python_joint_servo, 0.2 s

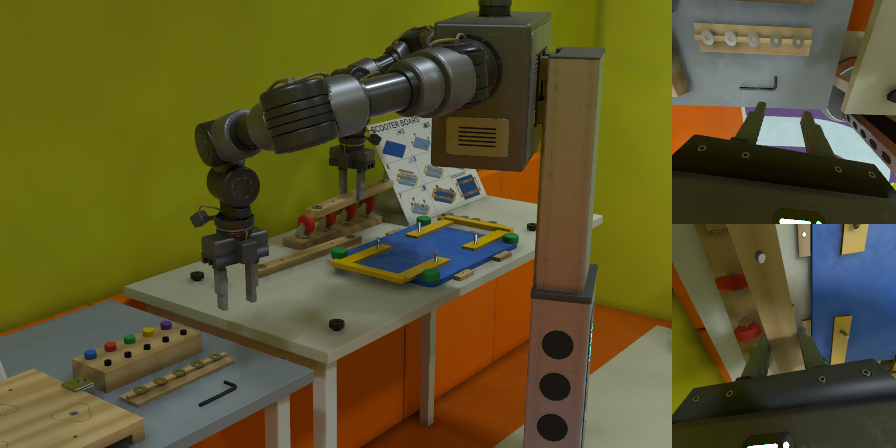R joints 84 52 -105 110 -73 -10 -109, 454 -358 130, 1 0 -100, -97 25 -1, 37. L joints 84 68 -103 111 -73 -8 -80, 411 460 141, 0 0 -100, -53 -85 0, 49. Torso joints 854. Base. Camera -247 1898 727, 30 -91 -28, -95 -31 0
right.servo_j([1.472, 0.910, -1.826, 1.915, -1.271, -0.174, -1.897])
right.gripper.move(0.037)
left.servo_j([1.474, 1.192, -1.800, 1.932, -1.281, -0.143, -1.401])
left.gripper.move(0.049)
torso.move(0.854)
base.move(0.000, 0.000, 0.000)

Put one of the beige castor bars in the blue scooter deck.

right.servo_j([1.441, 1.007, -1.874, 2.112, -1.246, -0.271, -1.746])
right.gripper.move(0.027)
